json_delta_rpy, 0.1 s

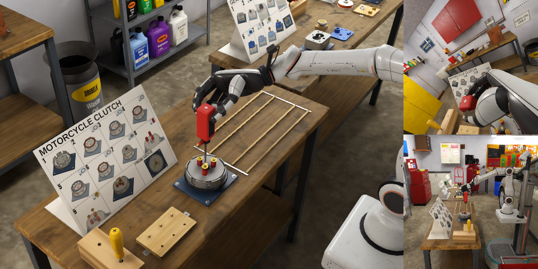R 607 186 311, -2 92 -39, 100 -1 -9, 36, tips 16 39 179, 32 95 177, 5 98 175, -14 57 94, -30 56 84. Base. Camera -9 1026 1108, 46 -61 -65, -80 -61 0

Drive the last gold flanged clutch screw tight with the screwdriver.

{"arm": {"position": {"x": -0.4, "y": 0.9, "z": -2.3}, "grip": 0.15}}
